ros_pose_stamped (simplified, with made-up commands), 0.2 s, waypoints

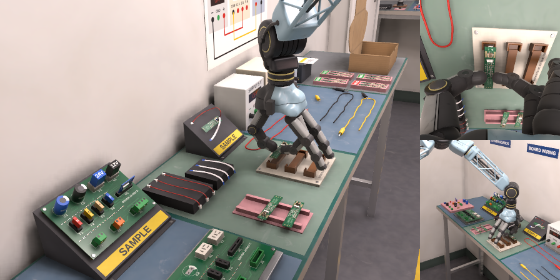R 812 -190 39, 0 0 -100, -100 -1 0, 8, tips 0 -18 158, 30 113 166, 0 14 160, -30 113 166. Camera 477 637 507, 49 -75 -44, -85 -52 -5
pose: {position: {x: 0.8117, y: -0.1901, z: 0.0393}, orientation: {x: 0.712, y: -0.703, z: 0.002, w: 0.000}}
gripper: {position: 0.0084}
thumb: {thumb_x: 0.0000, thumb_y: -0.0179, thumb_z: 0.1580}
index: {index_x: 0.0303, index_y: 0.1134, index_z: 0.1660}
middle: {middle_x: 0.0000, middle_y: 0.0138, middle_z: 0.1597}
ring: {ring_x: -0.0303, ring_y: 0.1131, ring_z: 0.1658}

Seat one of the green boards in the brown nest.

pose: {position: {x: 0.8138, y: -0.1906, z: 0.0311}, orientation: {x: 0.715, y: -0.699, z: -0.007, w: 0.001}}
gripper: {position: 0.0054}
thumb: {thumb_x: 0.0000, thumb_y: -0.0165, thumb_z: 0.1575}
index: {index_x: 0.0303, index_y: 0.1131, index_z: 0.1663}
middle: {middle_x: 0.0000, middle_y: 0.0118, middle_z: 0.1586}
ring: {ring_x: -0.0303, ring_y: 0.1132, ring_z: 0.1657}
